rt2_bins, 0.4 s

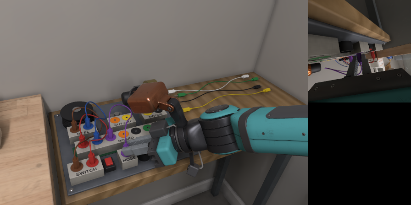R 458 373 45, 34 82 -46, -92 38 0, 13. Camera 52 408 461, 80 -18 -57, -18 -98 5

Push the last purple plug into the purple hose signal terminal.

0 127 125 130 127 129 128 200
